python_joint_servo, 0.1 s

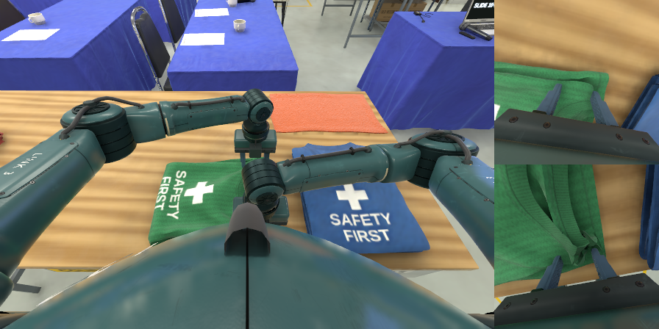R joints 67 21 -95 121 65 -91 100, 283 -29 830, -1 -2 -100, 1 -100 2, 55. L joints 75 6 -92 70 77 -82 65, 487 -22 830, -1 0 -100, -1 -100 0, 55. Torso joints 393. Base. Head 0 52. Camera 104 0 1314, 62 0 -79, 0 -100 0
right.servo_j([1.162, 0.371, -1.662, 2.105, 1.133, -1.585, 1.741])
right.gripper.move(0.055)
left.servo_j([1.305, 0.102, -1.605, 1.228, 1.349, -1.426, 1.131])
left.gripper.move(0.055)
torso.move(0.393)
base.move(0.000, 0.000, 0.000)
head.move(0.001, 0.907)

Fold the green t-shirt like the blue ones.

right.servo_j([1.159, 0.371, -1.664, 2.103, 1.130, -1.583, 1.740])
left.servo_j([1.302, 0.101, -1.606, 1.225, 1.347, -1.423, 1.129])
head.move(0.002, 0.907)
